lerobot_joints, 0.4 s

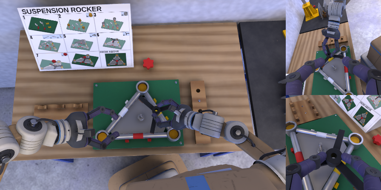R joints -17 19 -18 116 -23 -39 106, 343 -134 152, 61 46 -64, 60 -80 1, 25, tips 0 -20 146, 0 21 146. L joints 61 31 -48 113 -77 9 134, 316 32 383, -15 -76 -63, -89 39 -26, 32, tips 0 25 146, 0 -24 147. Torso joints 742. Base. Camera 157 18 1159, 25 -12 -96, -44 -90 0
{"right_j1.pos": -17.3, "right_j2.pos": 19.3, "right_j3.pos": -17.9, "right_j4.pos": 116.3, "right_j5.pos": -23.5, "right_j6.pos": -39.4, "right_j7.pos": 105.8, "right_grip.pos": 20, "right_thumb_x.pos": 0.0, "right_thumb_y.pos": -20.2, "right_thumb_z.pos": 145.6, "right_index_x.pos": 0.0, "right_index_y.pos": 21.2, "right_index_z.pos": 145.9, "left_j1.pos": 60.7, "left_j2.pos": 31.1, "left_j3.pos": -48.4, "left_j4.pos": 112.8, "left_j5.pos": -77.0, "left_j6.pos": 9.2, "left_j7.pos": 134.1, "left_grip.pos": 25, "left_thumb_x.pos": 0.0, "left_thumb_y.pos": 24.7, "left_thumb_z.pos": 146.1, "left_index_x.pos": 0.0, "left_index_y.pos": -23.8, "left_index_z.pos": 146.7, "t1.pos": 742.3, "forward.pos": 0.0, "left.pos": 0.0, "turn_left.pos": 0.0}

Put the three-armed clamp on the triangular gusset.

{"right_j1.pos": -4.5, "right_j2.pos": 18.8, "right_j3.pos": -21.9, "right_j4.pos": 108.3, "right_j5.pos": -38.0, "right_j6.pos": -37.3, "right_j7.pos": 111.2, "right_grip.pos": 8, "right_thumb_x.pos": 0.0, "right_thumb_y.pos": -2.4, "right_thumb_z.pos": 138.6, "right_index_x.pos": 0.0, "right_index_y.pos": -4.7, "right_index_z.pos": 134.9, "left_j1.pos": 60.6, "left_j2.pos": 31.1, "left_j3.pos": -48.4, "left_j4.pos": 113.1, "left_j5.pos": -76.9, "left_j6.pos": 9.2, "left_j7.pos": 134.3, "left_grip.pos": 25, "left_thumb_x.pos": 0.0, "left_thumb_y.pos": 24.8, "left_thumb_z.pos": 146.3, "left_index_x.pos": 0.0, "left_index_y.pos": -24.4, "left_index_z.pos": 146.7, "t1.pos": 742.4, "forward.pos": 0.3, "left.pos": 0.1, "turn_left.pos": 0.0}
